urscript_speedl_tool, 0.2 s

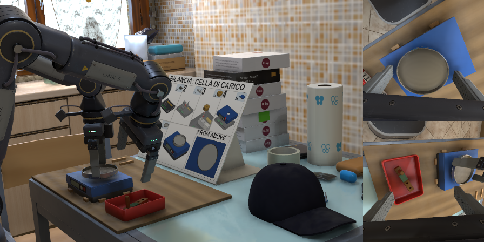R -131 331 1183, -27 88 39, -51 -48 72, 110. L -241 383 1335, 0 100 0, -2 0 100, 110. Base. Camera 465, -1 20 98, 100 5 0

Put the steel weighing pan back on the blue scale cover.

speedl(in_tool([0.000, 0.000, 0.000, 0.00, 0.00, 0.00]), a=5) # right
rq_move(0) # right
speedl(in_tool([0.046, 0.046, -0.137, 0.00, 0.00, 0.00]), a=5) # left
rq_move(0) # left
set_base([0.000, 0.000, 0.00])
